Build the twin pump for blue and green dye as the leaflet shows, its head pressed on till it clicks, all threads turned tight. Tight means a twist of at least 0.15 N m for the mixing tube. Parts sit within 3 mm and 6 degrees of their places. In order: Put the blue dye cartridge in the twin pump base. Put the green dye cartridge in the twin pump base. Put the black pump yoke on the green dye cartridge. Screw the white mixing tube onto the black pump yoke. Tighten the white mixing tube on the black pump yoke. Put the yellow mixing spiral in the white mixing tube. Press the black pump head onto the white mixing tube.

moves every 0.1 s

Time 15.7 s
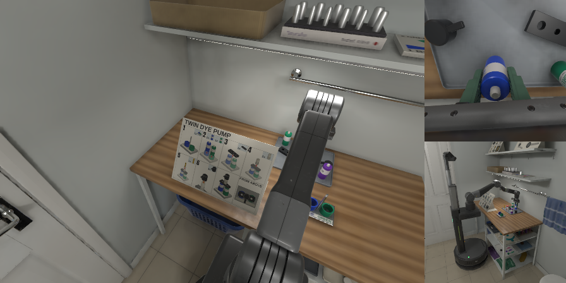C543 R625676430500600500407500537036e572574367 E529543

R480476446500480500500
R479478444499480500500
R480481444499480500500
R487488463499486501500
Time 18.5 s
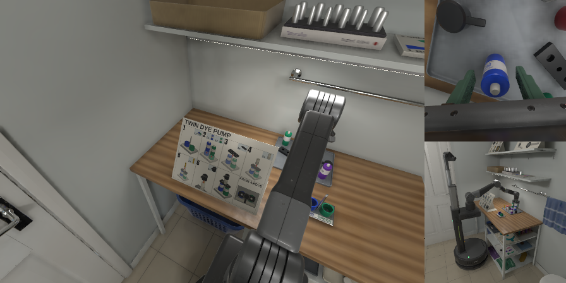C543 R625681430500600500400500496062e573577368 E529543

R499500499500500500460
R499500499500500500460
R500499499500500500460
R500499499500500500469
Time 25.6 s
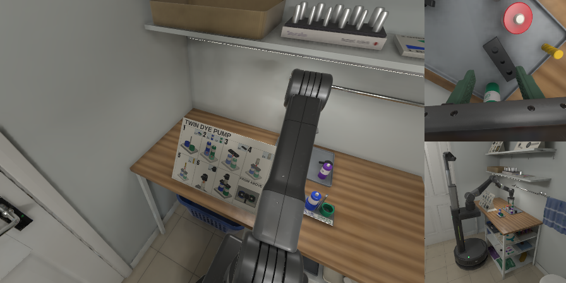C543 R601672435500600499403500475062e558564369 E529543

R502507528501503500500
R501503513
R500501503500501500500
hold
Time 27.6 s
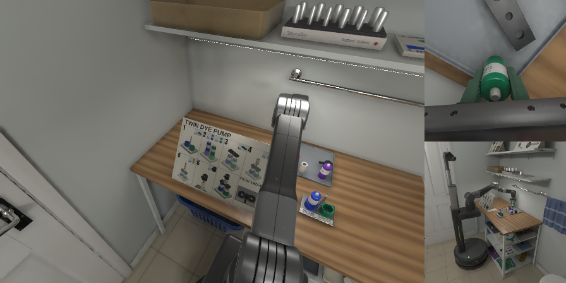C543 R599683454500600500402500479035e557588378 E529543

hold
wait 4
R502489494500499500500
R505479486500497500500
R512476471500495500500
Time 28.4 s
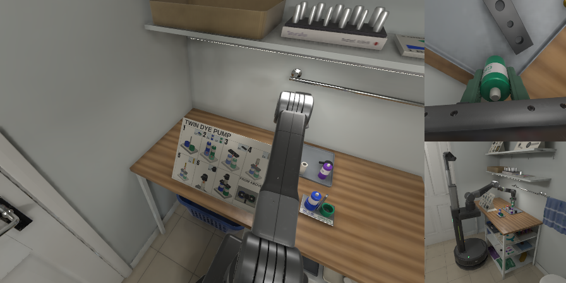C543 R600678449500600500403500476035e558583376 E529543

R518481456500493500500
R519484447500492500500
R516484445500492500500
R511482445499492500500
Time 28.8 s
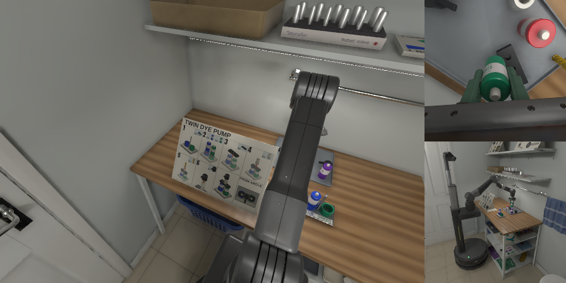C543 R608671427500600501407500464035e562563366 E529543

R507480445499492500500
R502479444500492500500
R498479444500492500500
R497479445499492500500
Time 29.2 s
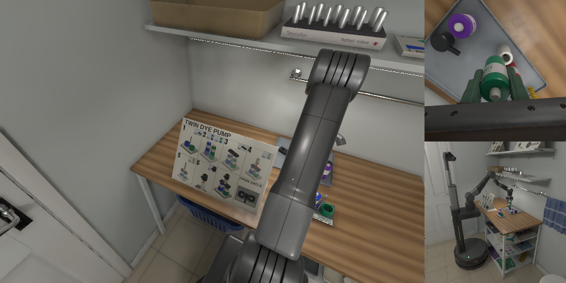C543 R609662404500600501412500453035e563545352 E529543

R498480445499492500500
R499483444499492500500
R500484443499492500500
R502486443500492500500
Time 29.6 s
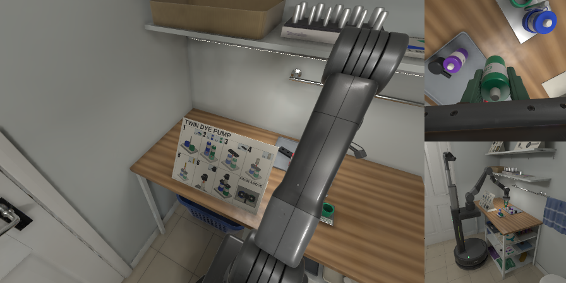C543 R609655379500600500418500443035e562531338 E529543

R503487442500492500500
R504488443499492500500
R505489447499493500500
R504492457499494500500
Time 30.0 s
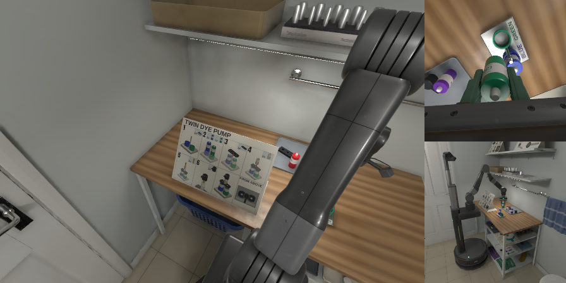C543 R612651356500600500425500434035e562522324 E529543

R502495469500496500500
R501497484
hold
hold
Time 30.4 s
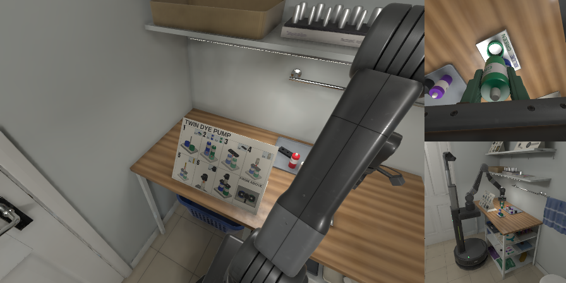C543 R613650350500600500427500432035e562520319 E529543

hold
hold
hold
R498513500
R498528500
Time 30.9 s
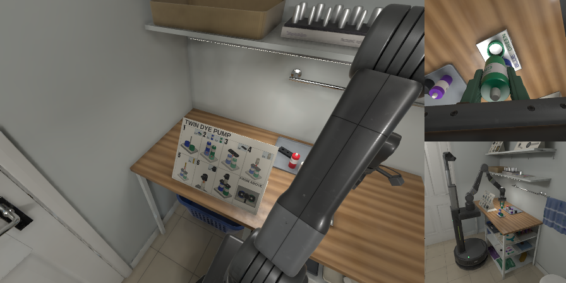C543 R613650351500600500427500432035e563521320 E529543

R499538500
R499540499500499499500
R499536499
R499529499
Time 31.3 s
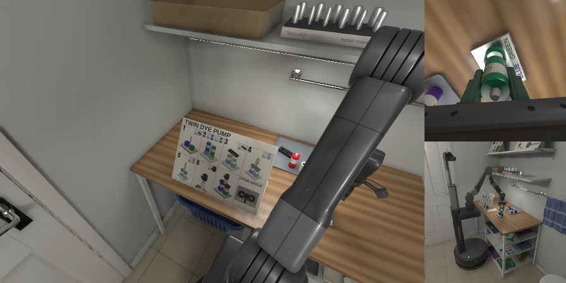C543 R612669350500600500427500431035e571530329 E529543

R499522499
R499517499
R499515500
R499514500
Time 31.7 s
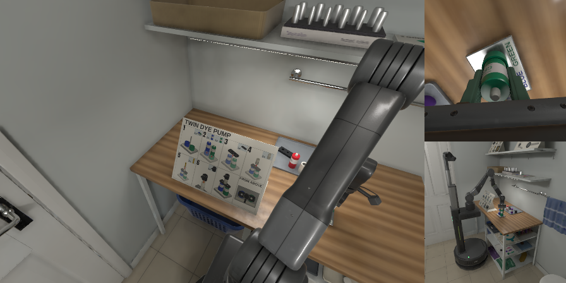C543 R612678350500600500427500431035e575536334 E529543

R499508500
R499502499
hold
hold
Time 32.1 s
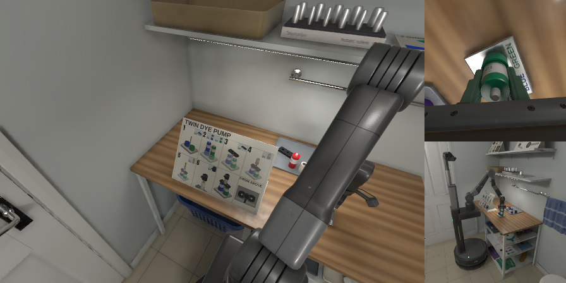C543 R612680350500600500427500431035e576537335 E529543

R500500499500500500515
hold
hold
R499500500
